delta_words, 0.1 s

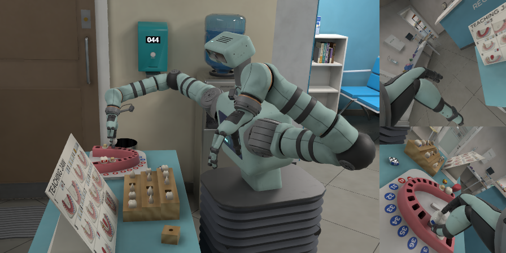R -321 648 1718, 0 100 -1, -10 -1 -99, 15, tips 13 19 104, 12 57 105, 5 38 53. L 96 376 908, 0 100 0, 69 0 73, 81, tips 13 10 103, 18 -89 104, 3 -90 105. Base. Camera 736, 1 32 95, 100 -3 0

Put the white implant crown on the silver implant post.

R left 1 down 4 away 1 tipaway 1 close 15t502519494i504481493m500500500 L right 0 tipaway 0 B500500500
